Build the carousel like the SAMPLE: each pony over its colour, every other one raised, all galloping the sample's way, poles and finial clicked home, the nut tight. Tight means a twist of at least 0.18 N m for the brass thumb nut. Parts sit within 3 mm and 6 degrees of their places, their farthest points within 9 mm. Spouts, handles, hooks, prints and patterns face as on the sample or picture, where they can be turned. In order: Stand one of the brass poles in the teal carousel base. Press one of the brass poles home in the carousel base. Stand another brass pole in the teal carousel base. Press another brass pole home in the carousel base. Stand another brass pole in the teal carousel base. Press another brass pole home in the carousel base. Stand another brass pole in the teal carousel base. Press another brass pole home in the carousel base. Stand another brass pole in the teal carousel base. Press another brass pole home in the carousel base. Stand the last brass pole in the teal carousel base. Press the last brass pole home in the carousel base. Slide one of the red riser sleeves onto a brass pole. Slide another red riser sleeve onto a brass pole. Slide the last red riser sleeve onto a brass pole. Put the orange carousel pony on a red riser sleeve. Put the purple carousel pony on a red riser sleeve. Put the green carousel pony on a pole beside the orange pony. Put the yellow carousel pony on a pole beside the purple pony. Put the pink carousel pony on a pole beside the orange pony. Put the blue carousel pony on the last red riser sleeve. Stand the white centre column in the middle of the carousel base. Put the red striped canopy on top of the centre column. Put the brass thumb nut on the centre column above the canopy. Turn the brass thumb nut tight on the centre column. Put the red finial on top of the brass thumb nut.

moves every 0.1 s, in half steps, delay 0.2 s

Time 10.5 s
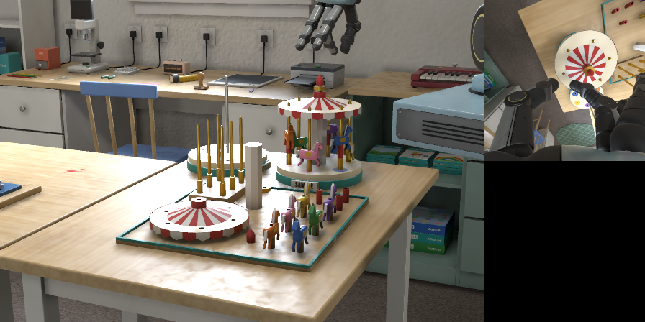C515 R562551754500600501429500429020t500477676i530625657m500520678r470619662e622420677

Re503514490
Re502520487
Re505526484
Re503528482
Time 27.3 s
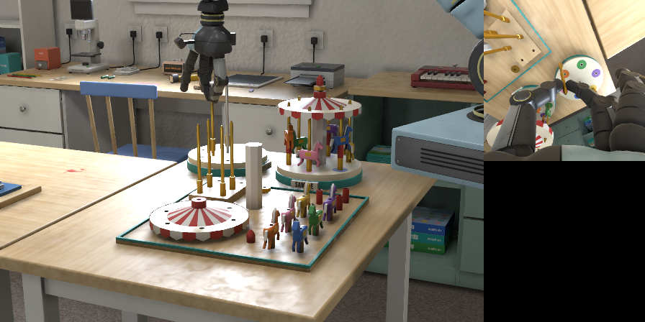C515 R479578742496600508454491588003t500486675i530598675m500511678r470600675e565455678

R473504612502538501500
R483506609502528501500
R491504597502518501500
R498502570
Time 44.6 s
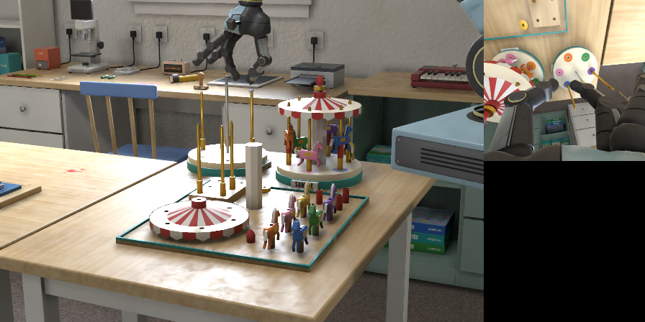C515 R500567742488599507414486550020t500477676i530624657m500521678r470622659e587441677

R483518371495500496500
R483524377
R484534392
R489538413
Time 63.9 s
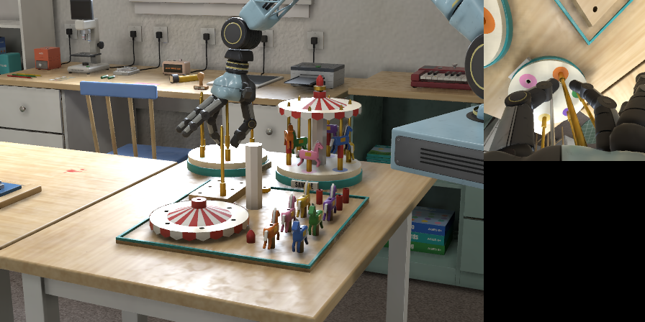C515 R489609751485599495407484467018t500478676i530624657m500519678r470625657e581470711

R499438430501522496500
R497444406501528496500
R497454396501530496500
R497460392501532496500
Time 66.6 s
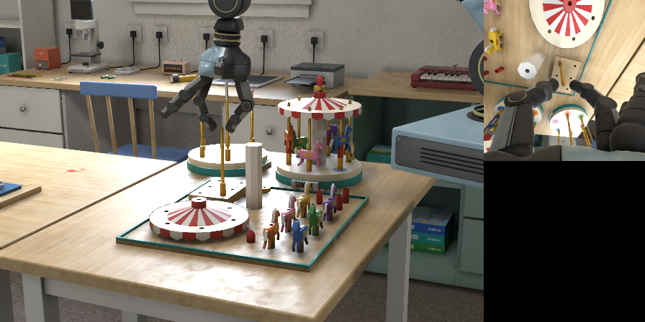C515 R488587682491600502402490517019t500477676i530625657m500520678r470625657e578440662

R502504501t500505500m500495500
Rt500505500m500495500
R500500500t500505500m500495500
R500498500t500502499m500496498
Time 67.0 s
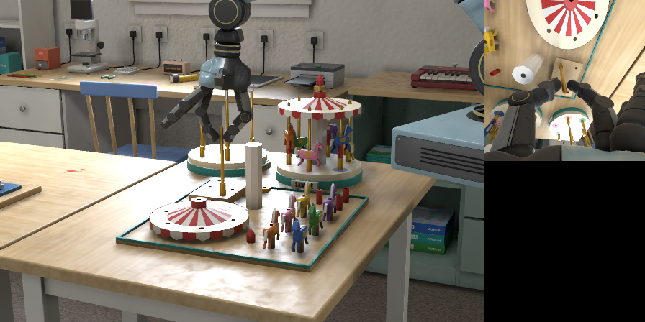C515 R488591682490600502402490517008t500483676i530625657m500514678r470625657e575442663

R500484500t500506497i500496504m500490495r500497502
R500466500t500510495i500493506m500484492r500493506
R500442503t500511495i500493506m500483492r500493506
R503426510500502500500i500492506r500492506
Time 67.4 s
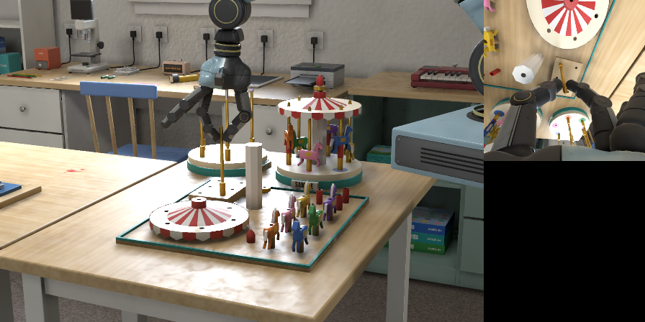C515 R488590682490600502402490517004t500485676i530624657m500512678r470624658e576441663

R507418535500506500500i500492506r500492506
R515422561500510500500i500492506r500492506
R520436591498512499500i500492505r500492505
R523450608498514499500i500492505r500492505
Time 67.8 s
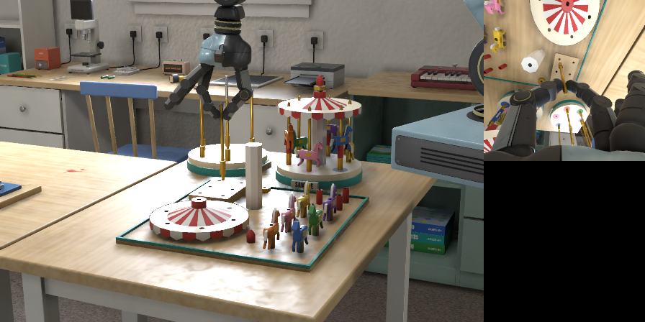C515 R489577685490599502402490519003t500486675i530615665m500511677r470614665e583436660

R526464620500516500500i500492505r500493504
R528474622500516500500i500492505r500492504
R529482623500518500500i500493504
R528490624500518500500r500494503
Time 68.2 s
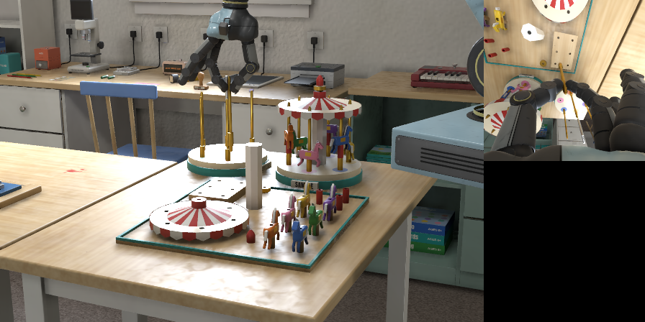C515 R493565706490599503405490528003t500486675i530605671m500512677r470605671e589435664

R528496624502516501500r500494503
R528502624502516501500
R528510624500516500500i500498501
R528520622501514498500
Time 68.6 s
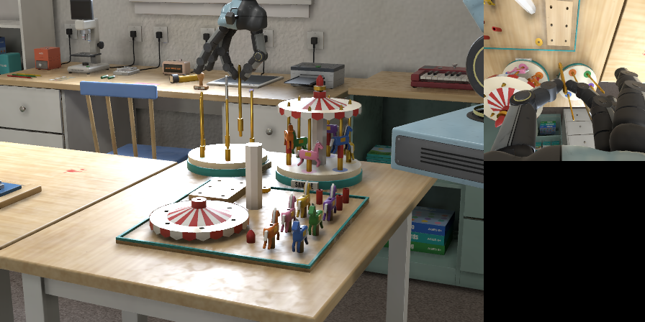C515 R499563731491599503409490539003t500486675i530599675m500511677r470598675e590438673

R525532605503510500500
R518542580502508501500
R510552547
R505558521
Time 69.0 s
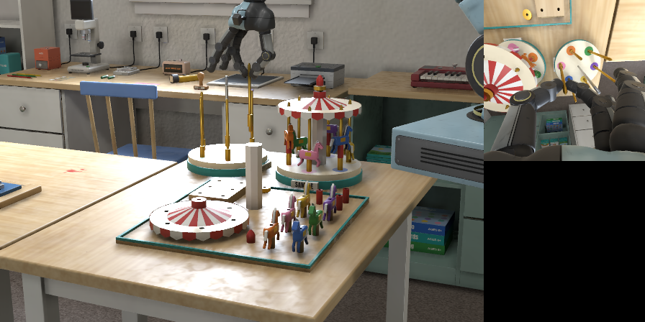C515 R505567755491600504413491548003t500486675i530597676m500511677r470595676e588445684

R500550503
R501534498
R500518500
hold
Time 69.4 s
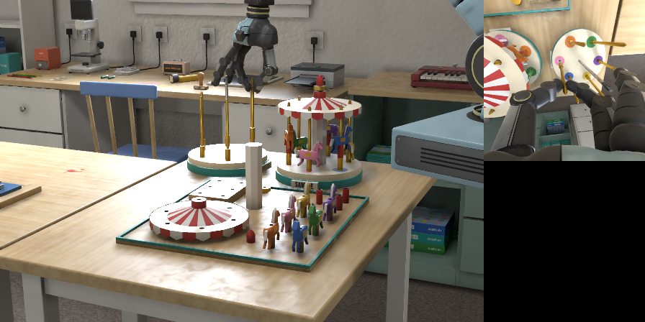C515 R506577762491600504414490550003t500486675i530597676m500511677r470595676e585450691

hold
hold
R501500498
hold
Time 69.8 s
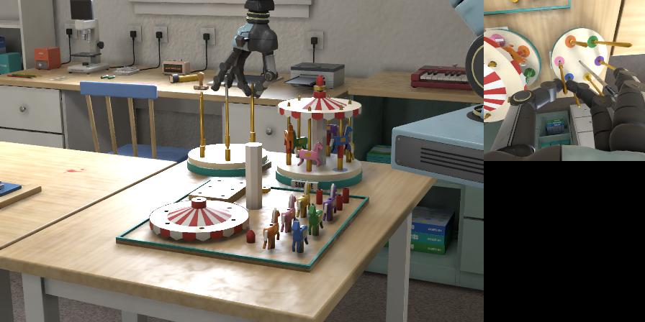C515 R506580762491599505414490550003t500486675i530597676m500511677r470595676e585451691

hold
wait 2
R498508499e501504506
R500516497501500498500e500506507
R500518497e496506505
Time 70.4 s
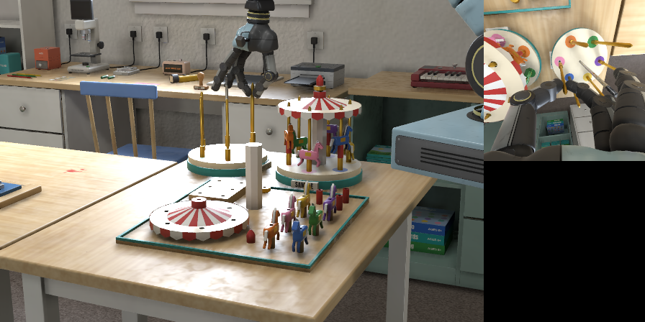C515 R506580762491599505414490550003t500486675i530597676m500511677r470595676e585451691

R500514500
R500512500
R502514501
R500514500
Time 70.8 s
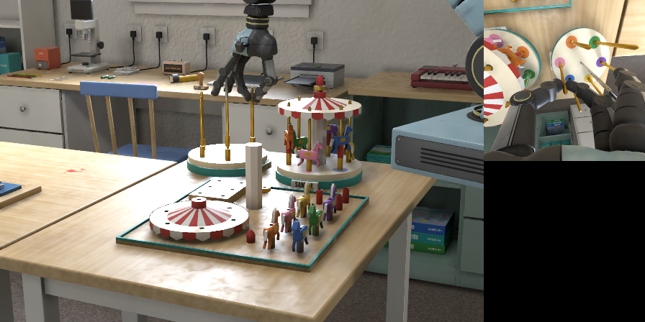C515 R506583761492600505414490550003t500486675i530597676m500511677r470595676e584452693

R500512500
R500508500
hold
hold
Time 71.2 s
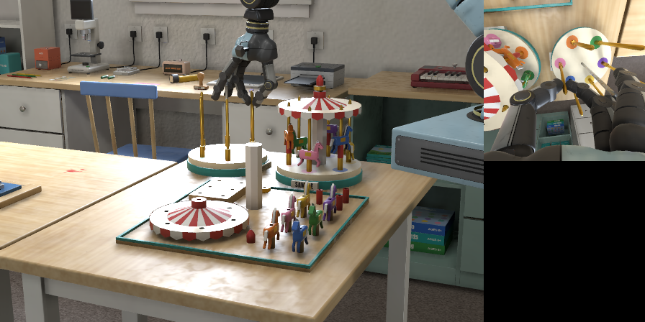C515 R506586761492600505414490550003t500486675i530597676m500511677r470595676e583453693

R500504500
R500510500t500508497m500487495
R500512500t500503499m500496498
R500508500t500499500m500501500
R501504498
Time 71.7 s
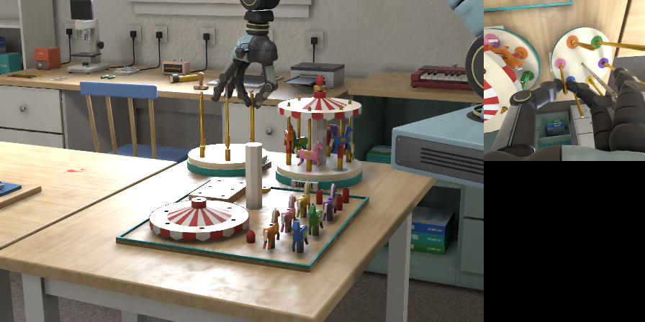C515 R506587761492600505414490550003t500486675i530597676m500512678r470595676e583454694

R501504498t500499500
R500520500t500499500m500500499
R500538500500500503500t500497500m500503500
R502566501502500507500t500493500i500509495m500506500r500510495
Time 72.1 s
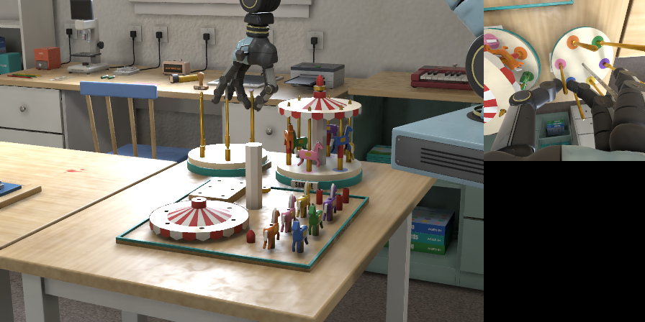C515 R506588761492600505414490550006t500484676i530597676m500514678r470595676e583454694

R502582501504500508500t500494500i500516490r500517491
R503588500504500508500t500496500i500516490r500517490
R500580500i500516489r500516489
R501560498i500513490r500513490
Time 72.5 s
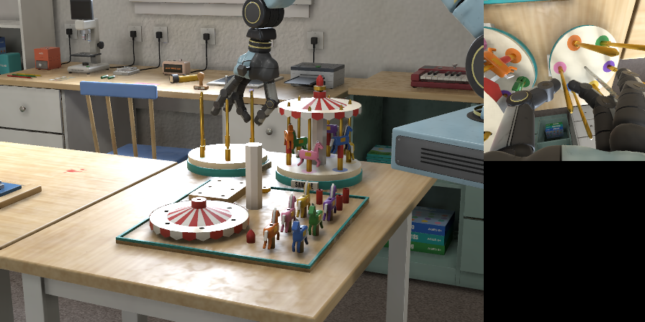C515 R506600761488599507414487550015t500480676i530604672m500518678r470603673e581458698

R500542500i500510492r500511491
R500530500r500507494
R501528498
R500528500
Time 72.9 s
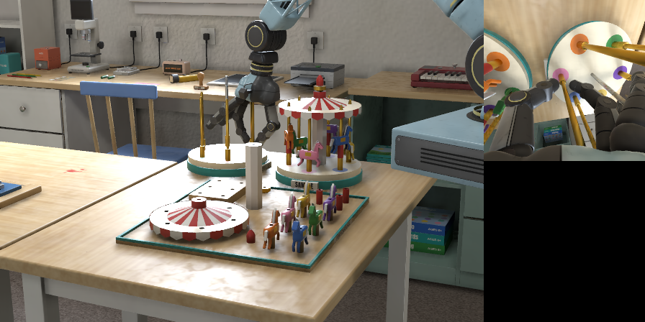C515 R506613761486599508414484549018t500478676i530621660m500519678r470620660e578464702

R501532498i500501499r500501499
R502532501
R503532500
hold
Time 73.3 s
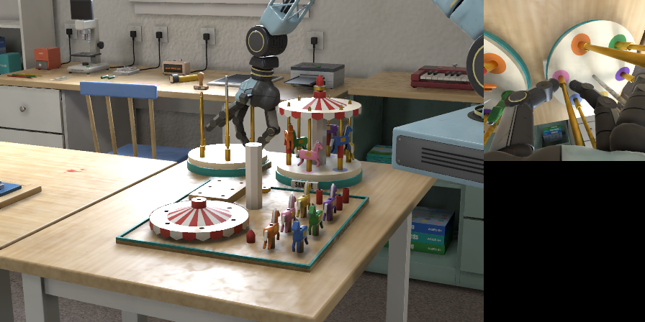C515 R506615761485599509415483549018t500478676i530624658m500519678r470624657e576465703

hold
R503516500
R501494498
R500450500
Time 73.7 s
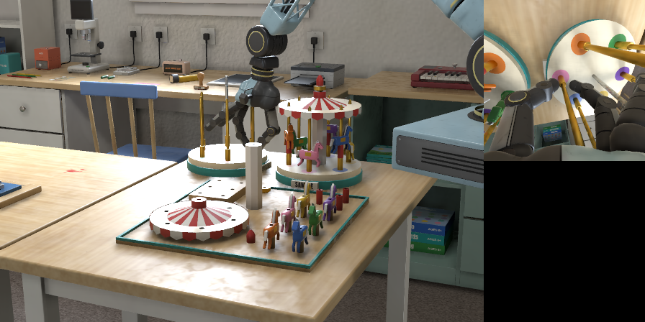C515 R506615761486598509415483549018t500478676i530624657m500519678r470624657e576465703

R500404500
R500370500
R500368500
R500378503
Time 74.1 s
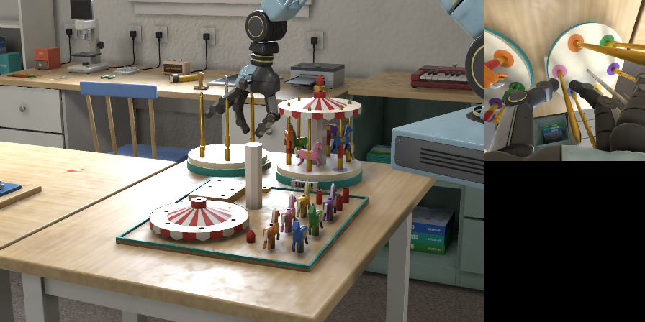C515 R506603761486599508415484549018t500478676i530624657m500519678r470624657e580460700

R502390501t500498500m500502500
R498418499t500496500m500504500
R494442495500502500500
R487452483500508500500
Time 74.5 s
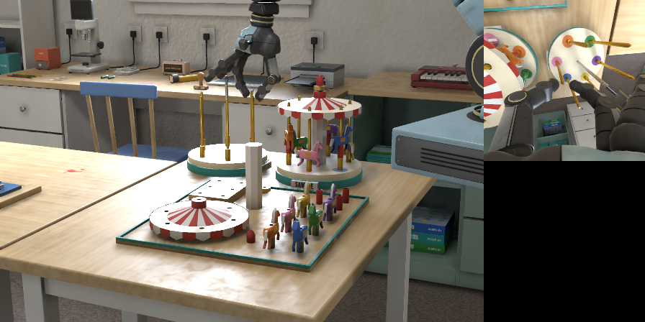C515 R506579761486599508415484549020t500477676i530624657m500520678r470624657e587450691

R484450464498518499500
R492450443500534497500
R506460428500548497500
R519468420500556497500
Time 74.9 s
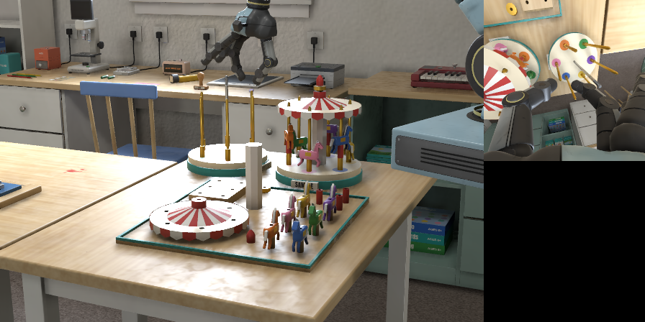C515 R504568756487599509419484557026t500474676i530625657m500523678r470624657e589445685

R527478418498558499500
R532488422498560499500
R537494423498560499500
R539500422498560496500
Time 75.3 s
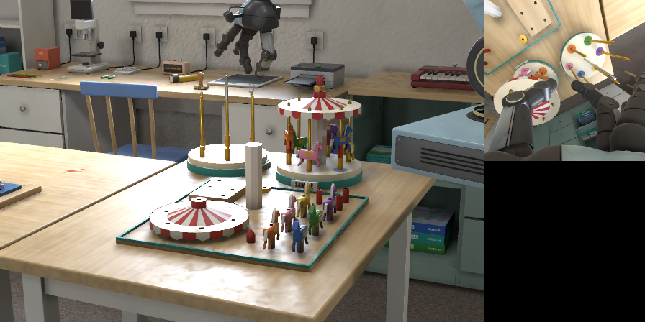C515 R508563740491599513447485584026t500474676i530625657m500523678r470624657e590437669

R541504423498558496500
R540508425497558498500
R543510425498558499500
R544514426498558499500
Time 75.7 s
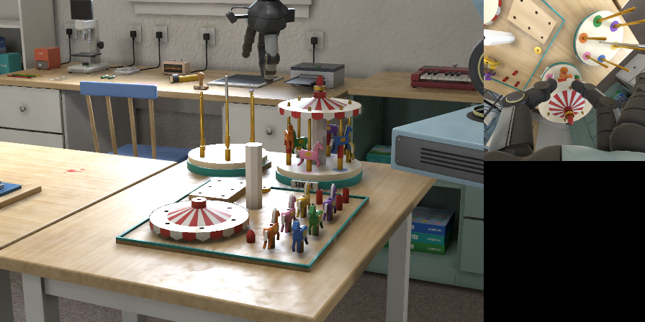C515 R516563725498599514487486598026t500474676i530625657m500523678r470624657e593432656

R544520426498558499500
R546524427498558499500
R546528427498556499500
R546534427498556499500
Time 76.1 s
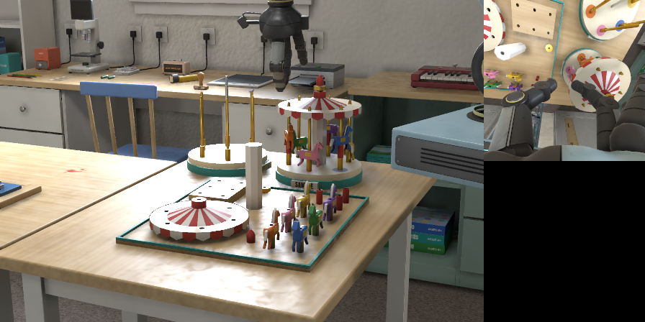C515 R525566710503599512528487595026t500474676i530625657m500523678r470624657e597428648

R547542428497554500500
R548550431497552500500
R547558433497548500500
R543574437498540499500
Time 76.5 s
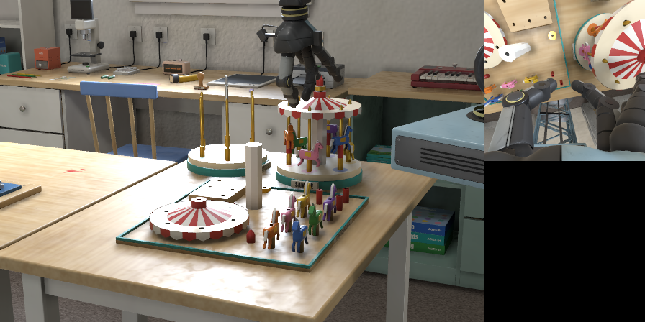C515 R535574695506599509562489577026t500474676i530625657m500523678r470624657e601427642

R539590447498532499500
R527604463500520500500
R515612479
R507610490e406544541
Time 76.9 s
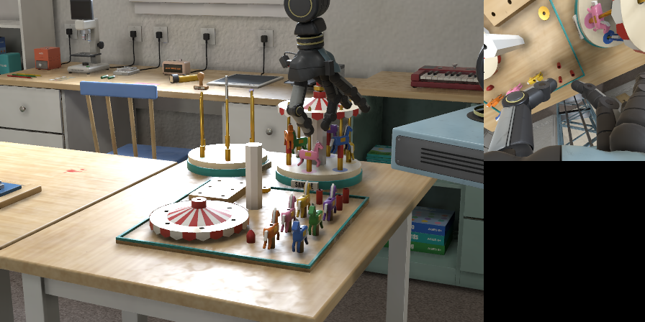C515 R544590683509599506581489558026t500474676i530625657m500523678r470624657e596428641

R502598497
R502570501
R500544500
R500518500
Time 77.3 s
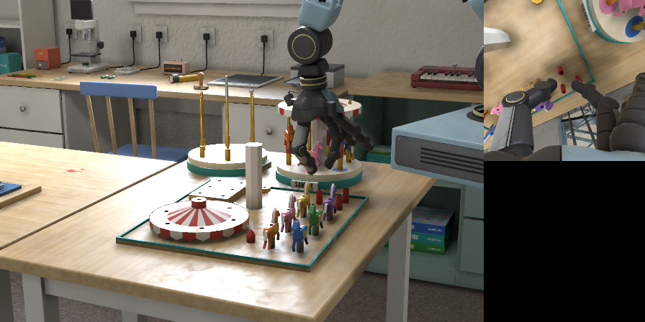C515 R545611681509599506582489557026t500474676i530625657m500523678r470624657e578436648

R500506500
hold
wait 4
R499512502
R498526503
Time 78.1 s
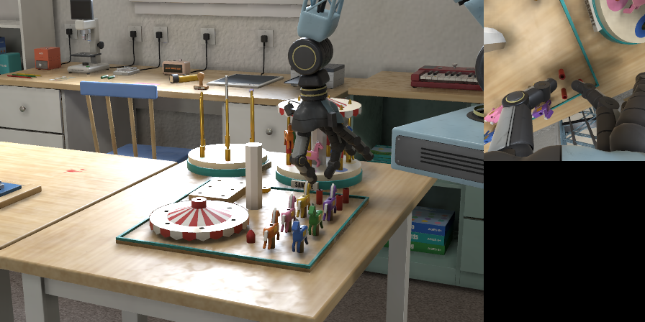C515 R545615681509599506582489557026t500474676i530625657m500523678r470624657e573439650

R498538503
R499542502t500502500m500499500
R500536500t500505500m500496500
R500524500
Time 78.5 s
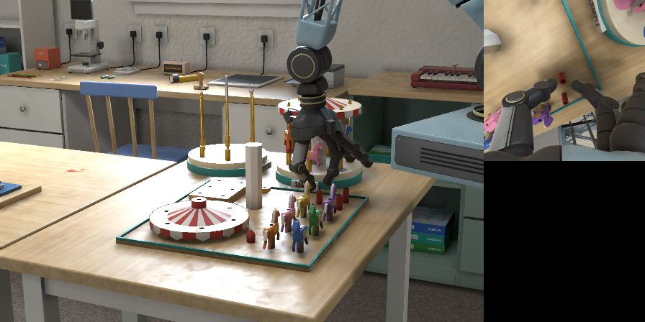C515 R544621681509599506581489557026t500474676i530625657m500523678r470624657e568442652

R500510500t500505500m500496500
Rt500505500m500496500
Rt500505500m500496500
Rt500505500m500496500
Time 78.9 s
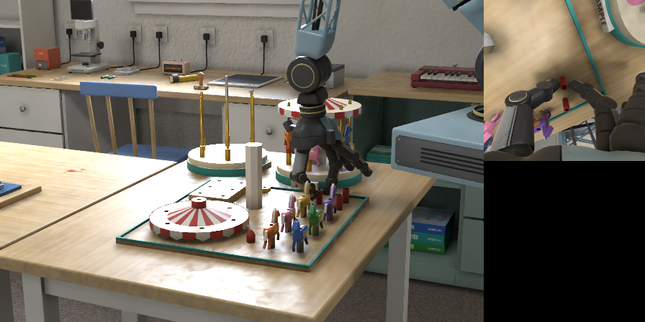C515 R544625681509599506581489557017t500479676i530625657m500519678r470624657e563446654

R501498498t500502500m500495500
R500484500t500502499i500499501m500496498r500499501
R500466500t500506497i500494505m500489495r500495504
R500436500t500511495i500493506m500484492r500493506
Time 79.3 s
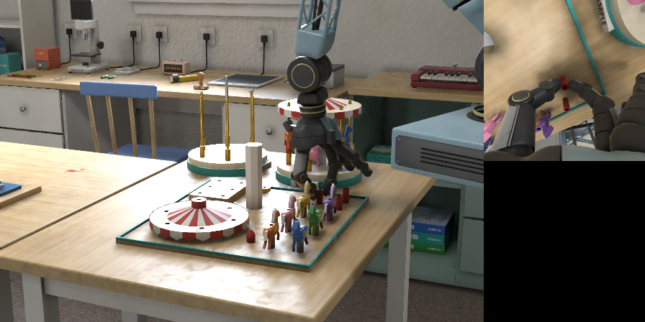C515 R544625681509599506581489557011t500482676i530624657m500517679r470624657e563446654

R500412500i500492506r500492506
R500406500t500511495i500492506m500485494r500492506
R497412500t500511496i500492506r500492506e583456474
R485410507i500492505r500492505
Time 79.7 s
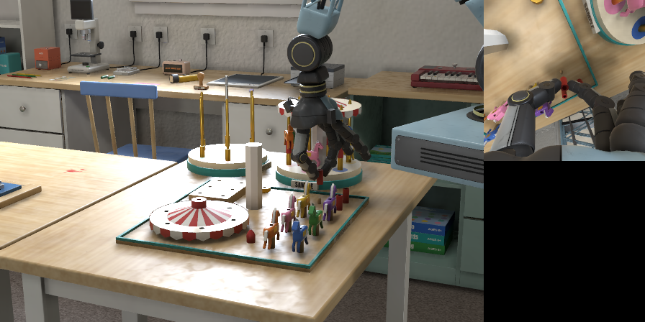C515 R544611681508599507582489557009t500483675i530617663m500515677r470617663e574438649

R471400516i500492505r500492505
R454400533i500492505r500492505
R435410552i500492505r500492505
R422426570i500492505r500492504
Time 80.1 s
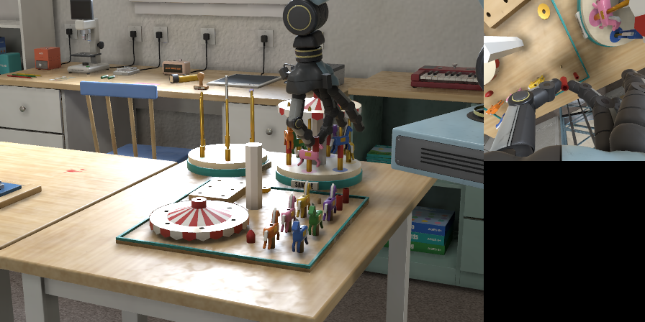C515 R541591683508599507582490557009t500483675i530607670m500515677r470608669e591430643

R417438580i500493504r500491504
R414452588
R412464594
R412474597
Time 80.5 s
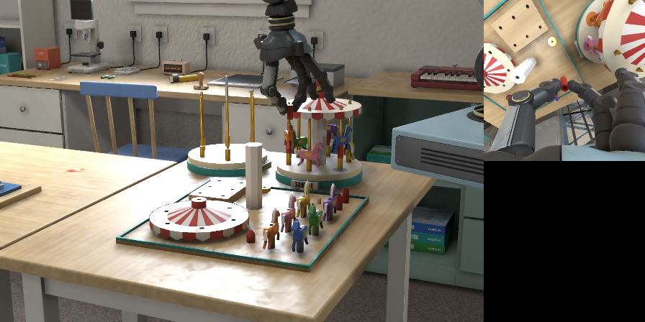C515 R525576697509599506582489557009t500483675i530599675m500515677r470597674e591430644

R415478599
R420484603
R423488605
R428494609
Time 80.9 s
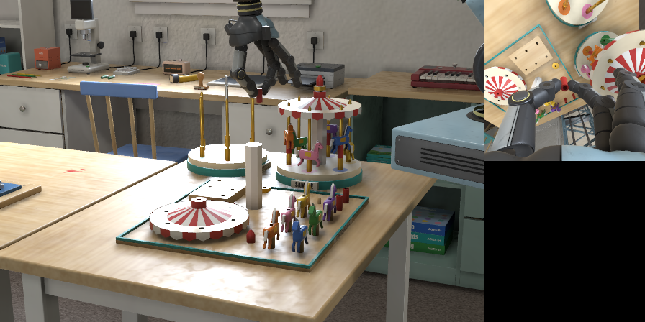C515 R508570717509599506581489557009t500483675i530597676m500515677r470595675e579437653

R434496611
R447498603
R462500589
R478500564
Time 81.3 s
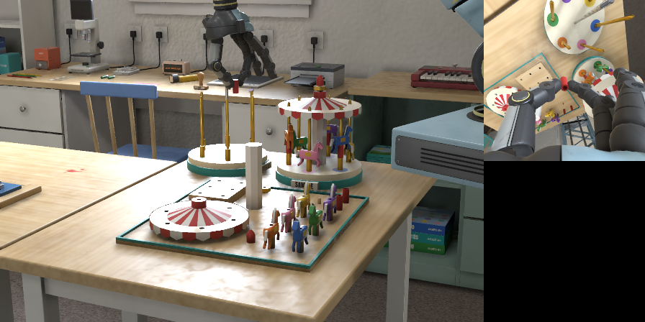C515 R493569739510599506581489557009t500483675i530597676m500515677r470595675e566448665

R491500540
R496498519
hold
hold
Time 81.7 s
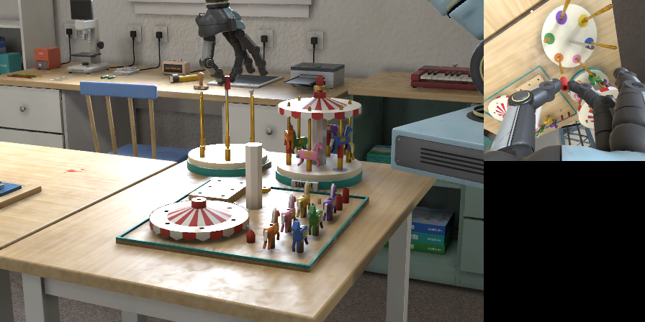C515 R489569750509599506581489557009t500483675i530597676m500515677r470595675e561456673

hold
hold
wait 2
R498510499497500500500
R497520500496500502500
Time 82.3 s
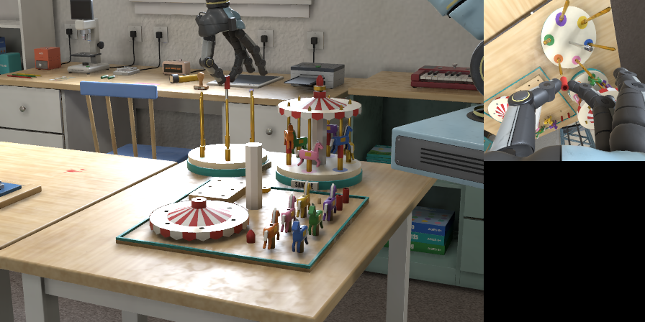C515 R489569751509599507582489557009t500483675i530597676m500515677r470595675e561456674

R497526500496500502500
R500524500
R500520497
R500518500
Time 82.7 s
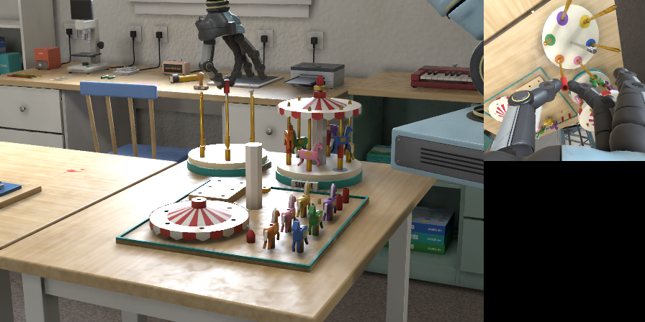C515 R489572751508600505582491557009t500483675i530597676m500515677r470595675e560457675

R500516500
R500516500e500506510
R500526500
R500538500
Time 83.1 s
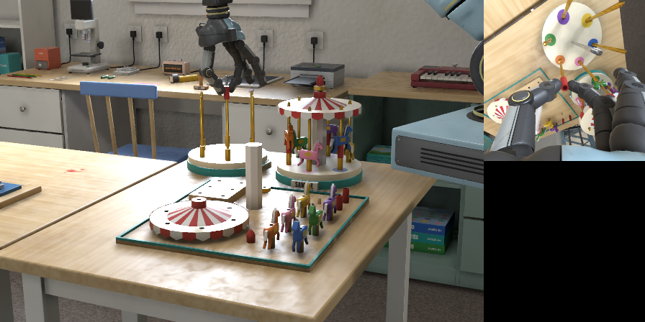C515 R489576751508600504582491557009t500483675i530597676m500515677r470595675e559458676

R501554498
R500564500
R502570501
R502572501
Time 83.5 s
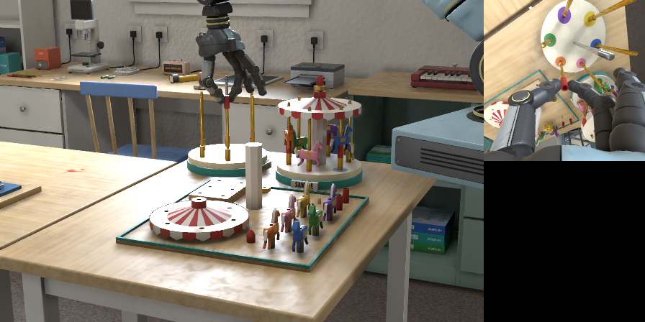C515 R488583751508600504582491557009t500483675i530597676m500515677r470595675e558461678

R501572498
R501570498
R500560500
R500546500t500508497i500499500m500489496r500499501
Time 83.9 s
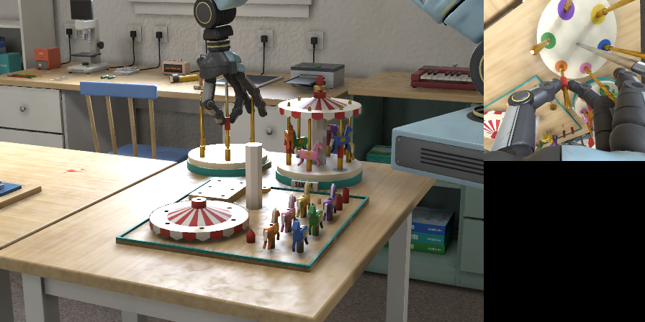C515 R489598751508600504582491557009t500483675i530597676m500515677r470595675e553467681

R500530500t500503499m500496499r500500501
R500520500t500499500i500501500m500501500r500501500
Ri500501500r500500499
Rt500499500
